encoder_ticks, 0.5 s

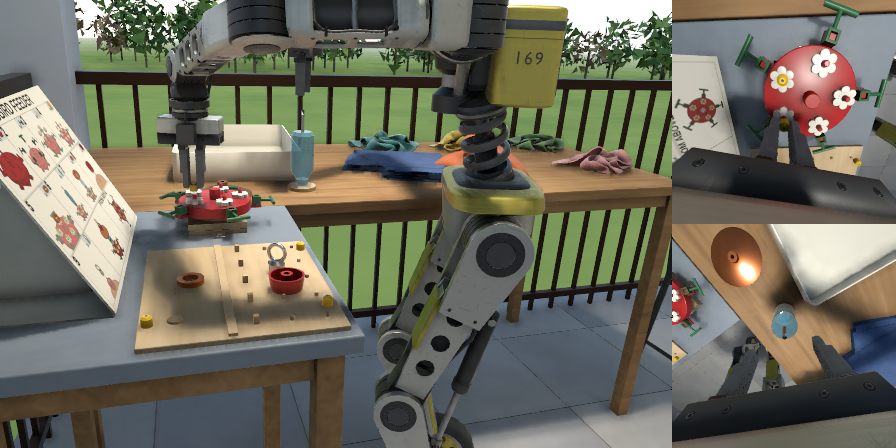R joints 129 61 -124 120 -74 83 -127, 368 -258 1047, 0 0 -100, 0 -100 0, 76. L joints 90 20 -106 74 -86 74 -30, 517 97 900, 0 0 -100, -99 -11 0, 14. Torso joints 442. Base. Camera 157 1058 1163, 9 -94 -32, -99 -10 3
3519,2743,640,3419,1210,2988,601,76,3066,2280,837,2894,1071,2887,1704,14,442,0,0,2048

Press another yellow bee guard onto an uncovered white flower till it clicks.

3519,2743,640,3418,1210,2988,601,76,3042,2272,829,2877,1058,2866,1700,0,442,0,0,2048
